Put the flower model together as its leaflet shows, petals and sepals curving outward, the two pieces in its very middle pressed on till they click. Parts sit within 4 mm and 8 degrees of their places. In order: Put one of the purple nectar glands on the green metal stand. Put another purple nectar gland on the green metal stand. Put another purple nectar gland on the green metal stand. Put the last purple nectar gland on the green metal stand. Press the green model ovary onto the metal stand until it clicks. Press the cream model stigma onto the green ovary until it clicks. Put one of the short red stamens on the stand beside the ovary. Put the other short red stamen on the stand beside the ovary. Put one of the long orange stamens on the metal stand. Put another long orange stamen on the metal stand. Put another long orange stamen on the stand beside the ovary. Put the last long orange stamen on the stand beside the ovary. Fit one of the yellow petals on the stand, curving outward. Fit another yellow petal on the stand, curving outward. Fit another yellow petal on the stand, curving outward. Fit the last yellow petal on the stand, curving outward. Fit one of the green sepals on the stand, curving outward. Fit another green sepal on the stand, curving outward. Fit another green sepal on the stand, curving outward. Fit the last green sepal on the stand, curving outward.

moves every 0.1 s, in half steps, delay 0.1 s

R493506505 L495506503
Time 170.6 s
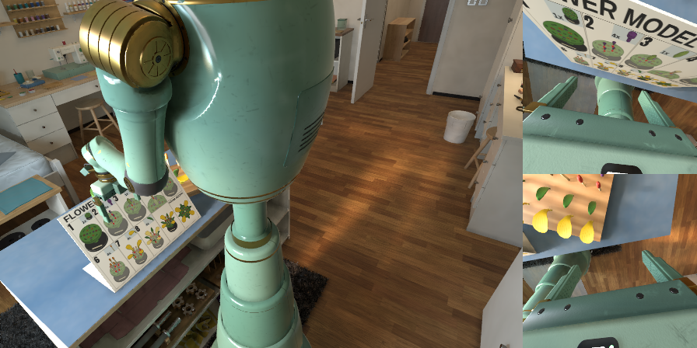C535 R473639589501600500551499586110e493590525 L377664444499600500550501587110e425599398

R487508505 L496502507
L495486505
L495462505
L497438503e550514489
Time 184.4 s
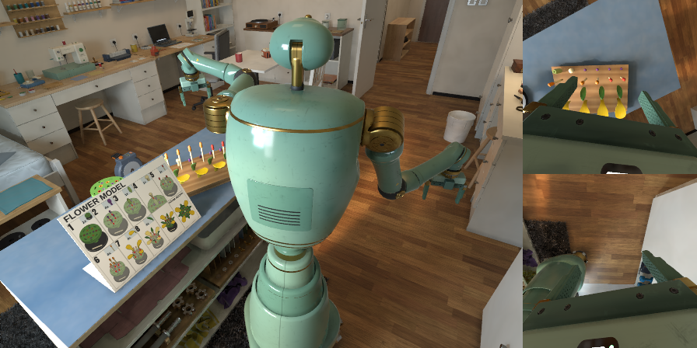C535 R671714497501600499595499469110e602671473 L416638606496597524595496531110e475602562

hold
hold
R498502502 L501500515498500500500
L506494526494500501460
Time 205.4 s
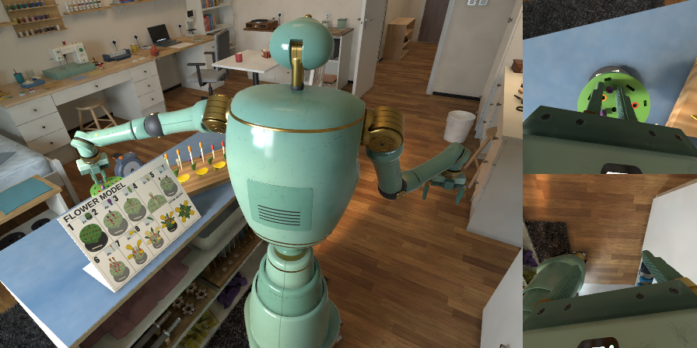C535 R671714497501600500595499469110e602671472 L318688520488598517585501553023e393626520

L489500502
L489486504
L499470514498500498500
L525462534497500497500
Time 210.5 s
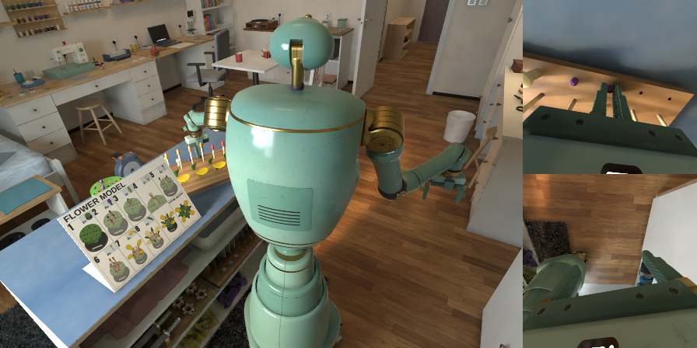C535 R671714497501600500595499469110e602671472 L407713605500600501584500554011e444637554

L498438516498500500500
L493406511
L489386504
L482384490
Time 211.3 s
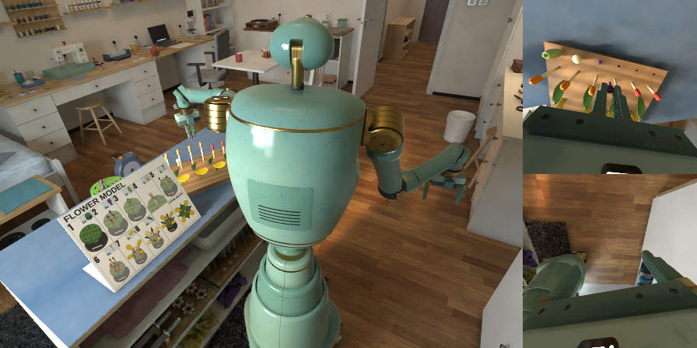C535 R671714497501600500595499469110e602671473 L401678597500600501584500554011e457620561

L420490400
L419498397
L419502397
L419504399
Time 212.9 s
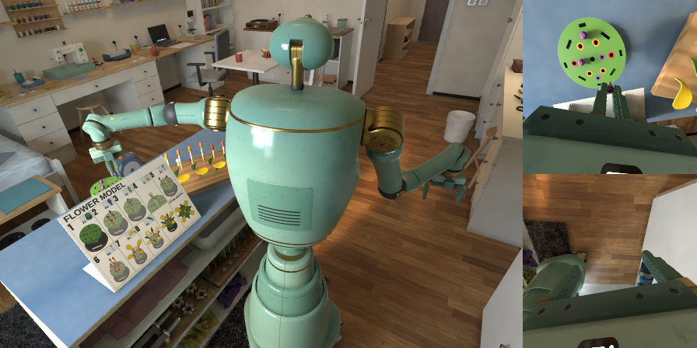C535 R671714497500600500595499469110e602671473 L340675511501600500585499553011e404624538

L489538495
L493524503
L493514503
hold
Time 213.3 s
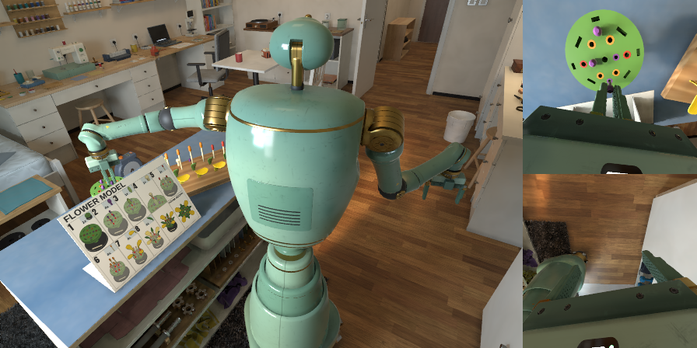C535 R671714497500600500595499469110e602671473 L337681508500600500585500553011e402626534

hold
hold
hold
hold
L493506503
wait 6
L492506500502500498500
L492510500
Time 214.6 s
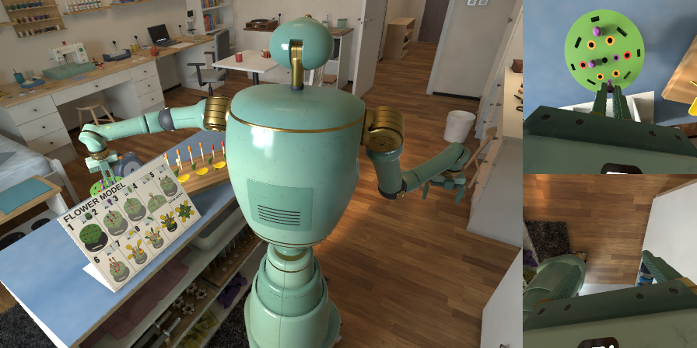C535 R671714497501600500595499469110e602671472 L337682508500600500585500553011e402627534

L494514501
L493516503
L493516503
L493518503
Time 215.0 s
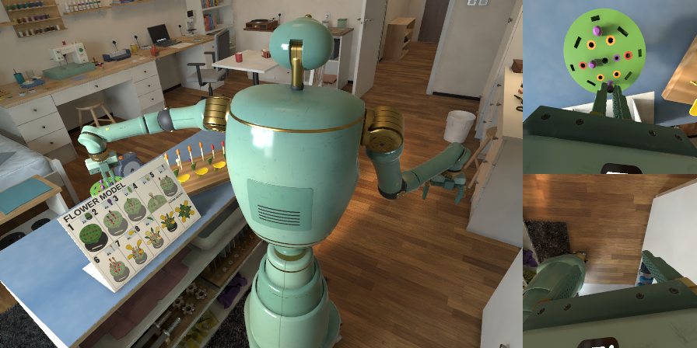C535 R671714497501600500595499469110e602671472 L337683508501600501585499553011e402627533

L493520503
L494518501
L494518501
L493518503
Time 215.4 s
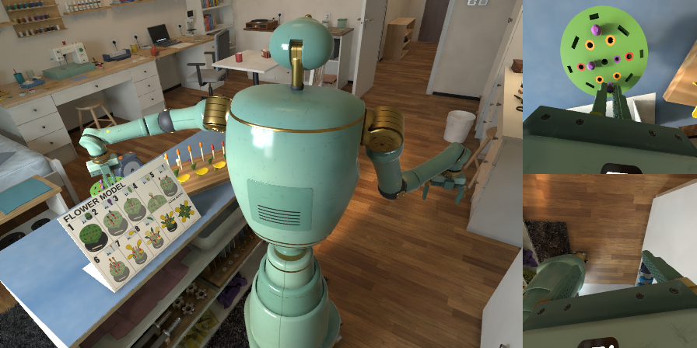C535 R671714497501600500595499469110e602671473 L337686508501600501585499553011e402628532

L493516503
hold
hold
hold
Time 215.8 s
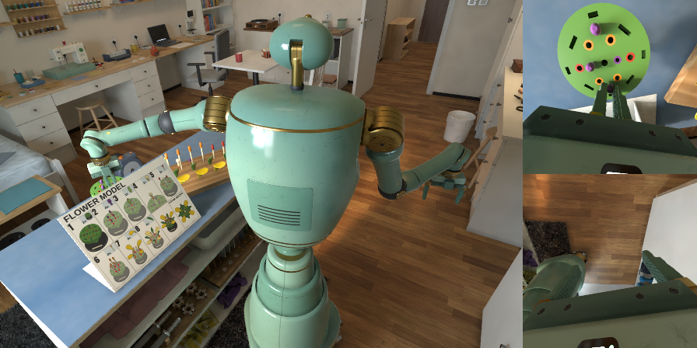C535 R671714497501600500595499469110e602671473 L337688508501600501585499553011e402629532

L494506501500500500511
hold
hold
L493506503
L493500503
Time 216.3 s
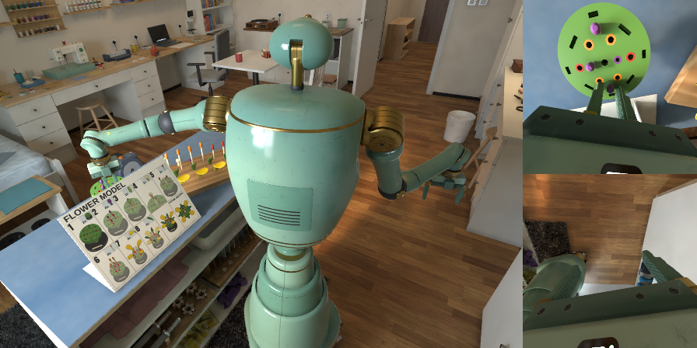C535 R671714497501600500595499469110e602671473 L337688508500600501585499553022e402629532

L493484503
L501470515
L521464544
L542470577498500498500
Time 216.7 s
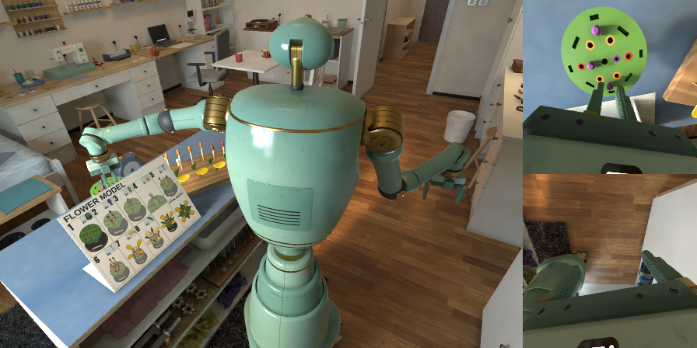C535 R671714497501600500595499469110e602671473 L337684508500600501585499553022e402627534

L557484601
L563498611
L566504614
L566504614500498500500e601494560
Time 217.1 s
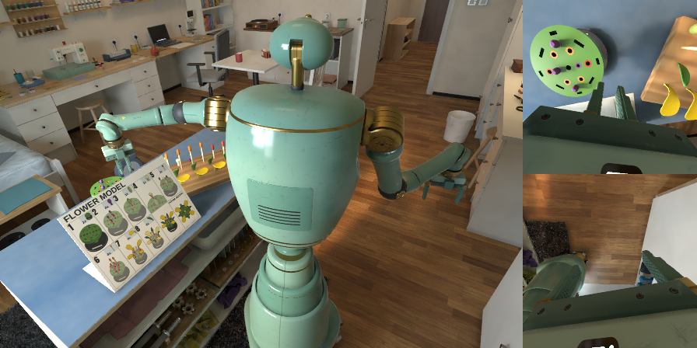C535 R671714497501600499595499469110e602671473 L349679527501600500585499553022e415625546

L568504616
L568504616
L566504616
L566504616
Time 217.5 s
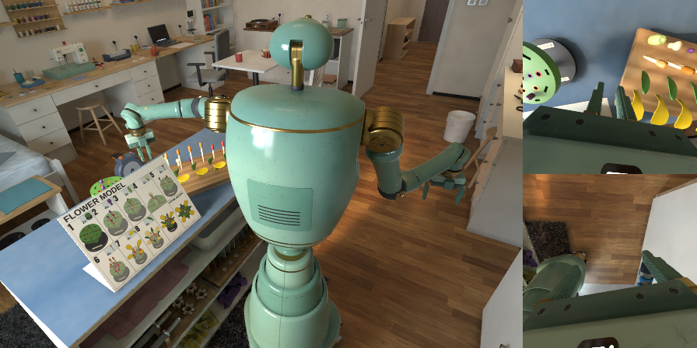C535 R671714497501600499595499469110e602671473 L364679550500600500584500554022e432625555

L568504616
L567506618498500500500
L566512616
L564524615
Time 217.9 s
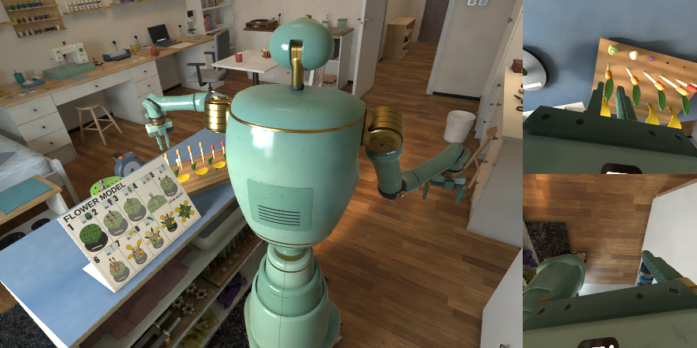C535 R671714497501600500595499469110e602671473 L379679573500600500584500554022e445622560

L561546610
L548574593
L527604562
L509612533
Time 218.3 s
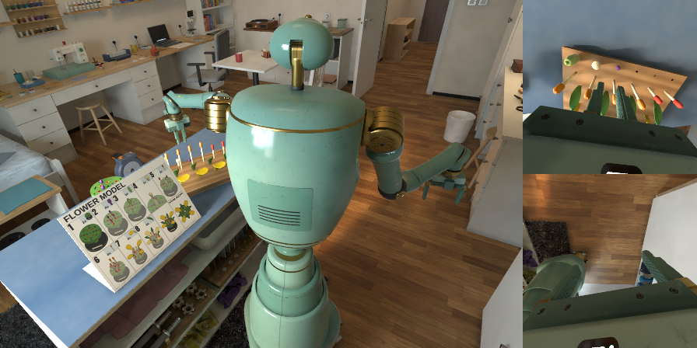C535 R671714497500600500595499469110e602671473 L392686594500600499585501553022e449624560

L500598518
L500570516
L502546517
L502528517500504498500
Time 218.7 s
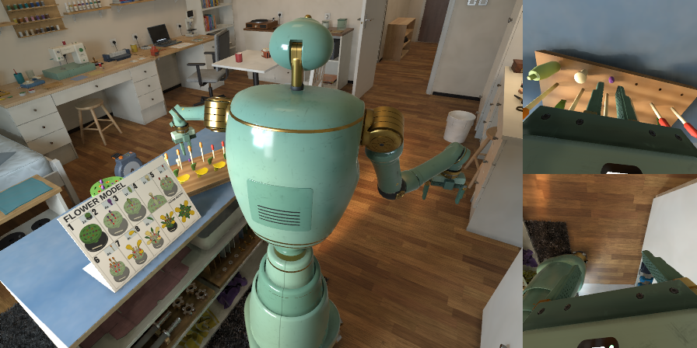C535 R670714497501600500595499469110e602671473 L393703597499600499584501554022e444633556

hold
hold
L501512515
hold
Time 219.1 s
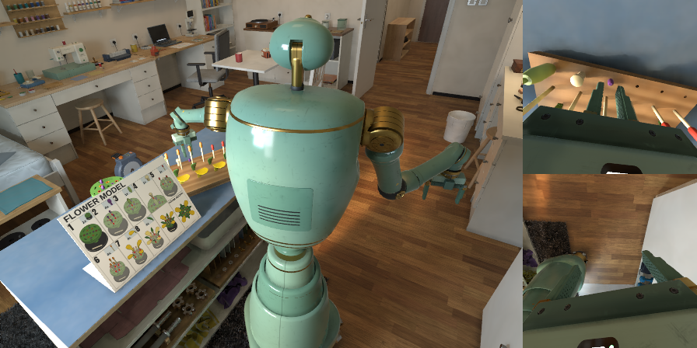C535 R671714497501600500595499469110e602671473 L394706597500600500584500554022e443634555

hold
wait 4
L500524516500502498500
L502540519
L502548519500504498500
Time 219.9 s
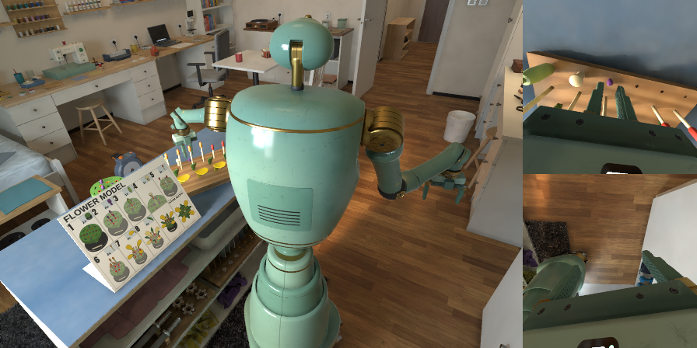C535 R671714497501600500595499469110e602671473 L394707597500600500584500554022e442634555

L505546522
L509538523
L511528523498506498478
hold
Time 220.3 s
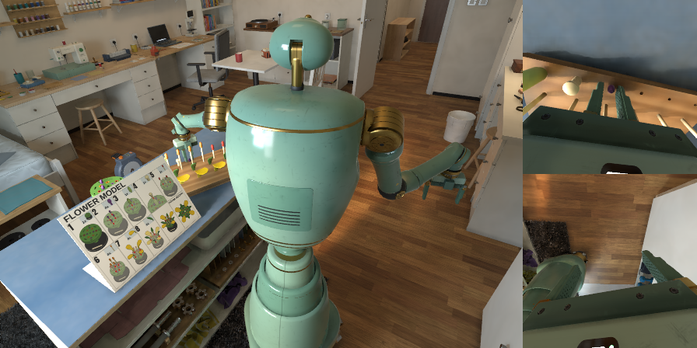C535 R671714497501600500595499469110e602671473 L394713597500600500584500554022e439637552

hold
L507516522501504496500
L507514522
L504500519
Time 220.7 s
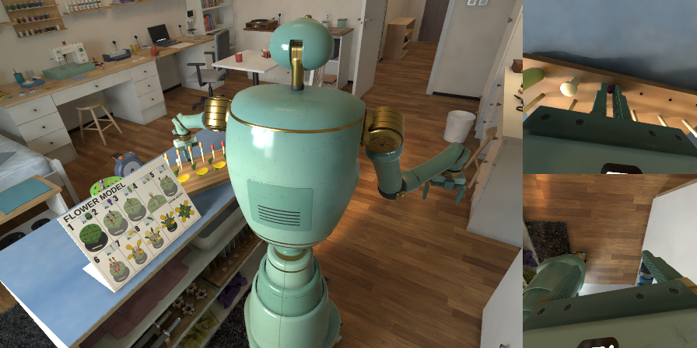C535 R671714497501600500595499469110e602671473 L394713597500600500585500553012e439638552

L500478516498502498500
L497442514498500500500
L491410510
L487388503
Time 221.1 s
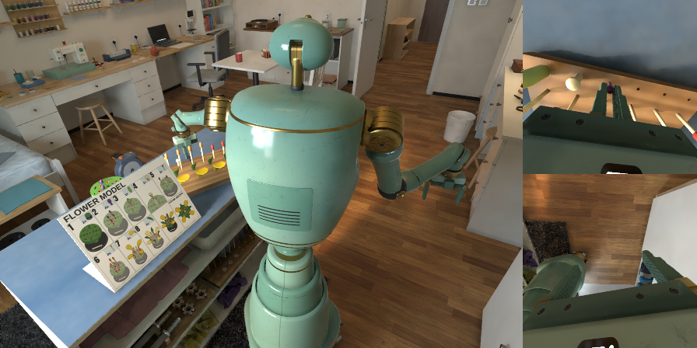C535 R670714497501600500595499469110e602671473 L394707597500600500585500553012e442634555

L480386489
L463400467
L444420442
L428446422
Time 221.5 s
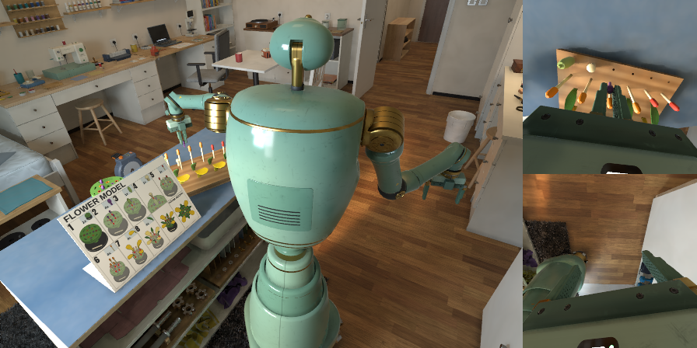C535 R671714497501600500595499469110e602671473 L391683593500600500585500553011e449622560

L420468412
L413486404
L413496404
L415500407
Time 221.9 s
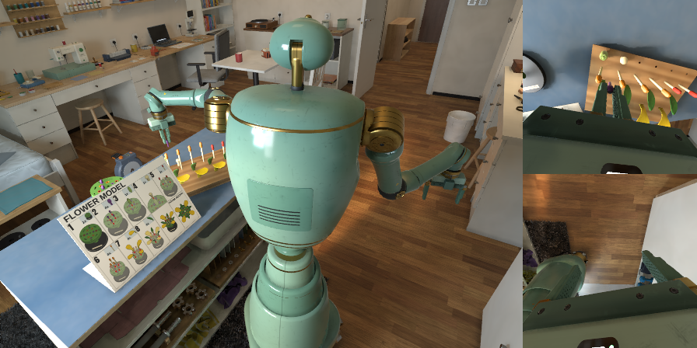C535 R671714497500600500595499469110e602671473 L376674575501600500585499553011e442619560

L413500404
L413500406
L413500404
L413500404
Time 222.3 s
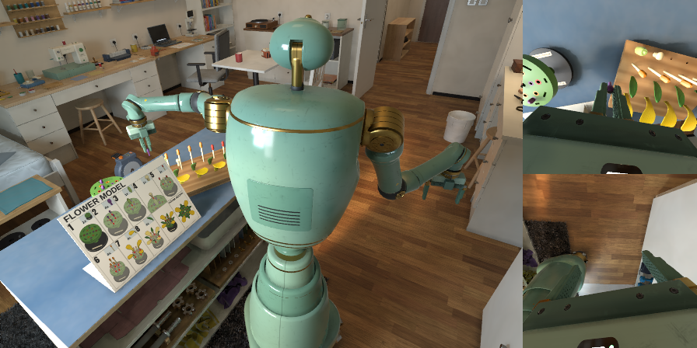C535 R671714497500600500595499469110e602671473 L362673557501600500584499554011e428620555

L413500404500502502500
L413502406
L413506406
L421520416498500500500
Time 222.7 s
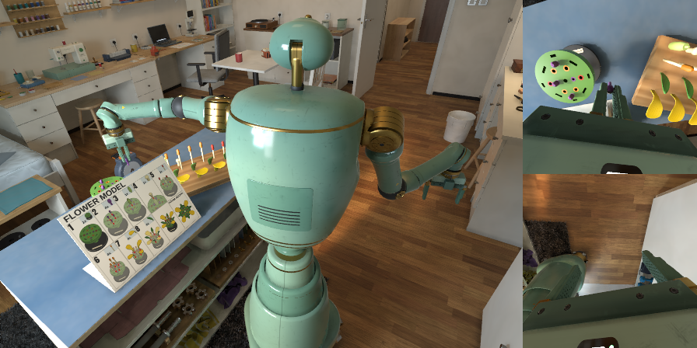C535 R671714497500600500595499469110e602671473 L343672534500600500585500553011e411620545

L432536429
L456548459
L477550484
L490542500
